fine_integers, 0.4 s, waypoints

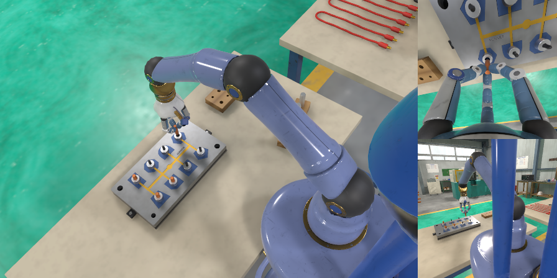R 612 21 957, -1 1 -100, 70 71 0, 6, tips 0 -11 146, 10 6 146, -9 5 146. Base. Camera -5 428 1965, 41 -36 -84, -76 -64 -10
61186,2065,95653,-11919,-28924,-117,600,0,-1082,14581,1046,574,14610,-895,499,14638,0,0,0

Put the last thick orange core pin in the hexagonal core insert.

61158,2082,94770,-11916,-28933,-121,0,0,332,13853,-793,-490,13381,942,-551,13377,-1,-2,0
